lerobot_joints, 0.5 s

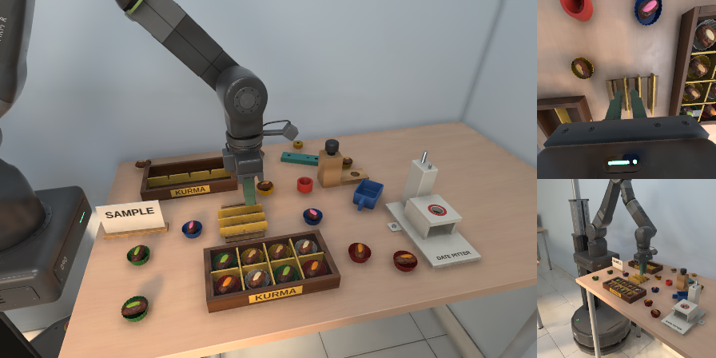R joints -8 45 94 0 41 8, 531 2 857, 0 0 -100, 1 -100 0, 16. Torso joints 464. Base. Camera 475 -540 1286, 15 80 -58, 98 -20 -2
{"j1.pos": -8.3, "j2.pos": 44.6, "j3.pos": 94.3, "j4.pos": -0.3, "j5.pos": 41.0, "j6.pos": 8.1, "grip.pos": 15, "t1.pos": 463.6, "forward.pos": 0.0, "left.pos": 0.0, "turn_left.pos": 0.0}

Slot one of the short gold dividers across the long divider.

{"j1.pos": -8.4, "j2.pos": 47.7, "j3.pos": 94.6, "j4.pos": -0.3, "j5.pos": 37.6, "j6.pos": 8.2, "grip.pos": 15, "t1.pos": 463.6, "forward.pos": 0.1, "left.pos": 0.0, "turn_left.pos": 0.0}
